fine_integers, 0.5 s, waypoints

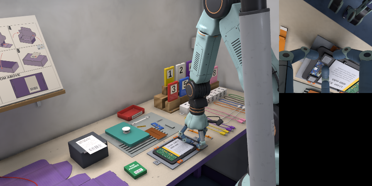R 284 -82 814, 0 0 -100, 2 100 0, 35, tips 0 -25 133, 22 13 132, -23 13 132. Base. Camera -254 700 1426, 69 -62 -37, -68 -73 -5
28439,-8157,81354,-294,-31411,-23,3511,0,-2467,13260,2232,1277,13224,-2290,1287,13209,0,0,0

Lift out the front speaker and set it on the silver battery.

28433,-8116,81363,-293,-31406,-19,838,0,-1451,12865,861,499,12596,-939,548,12662,2,-1,0
